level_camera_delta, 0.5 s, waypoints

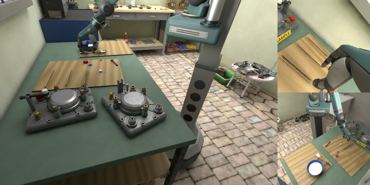R -258 308 778, 0 100 1, -97 0 -23, 24, tips 15 20 125, 15 74 125, 6 44 74. Base. Camera 1251, 3 59 81, 100 -6 0

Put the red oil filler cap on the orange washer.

R445503611506514501501t500500500i500500500m500500500 B500500500
